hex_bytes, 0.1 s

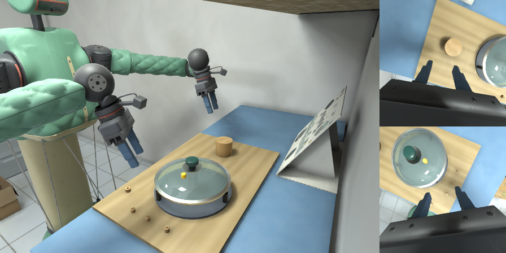R -150 304 521, 35 94 1, 3 0 -100, 59. L 89 311 914, 28 95 -15, -47 0 -88, 50. Base. Camera 1325, -1 39 92, 100 3 0

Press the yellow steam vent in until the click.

7E780F7ED7EB8118457708008008008008008008C5800800800
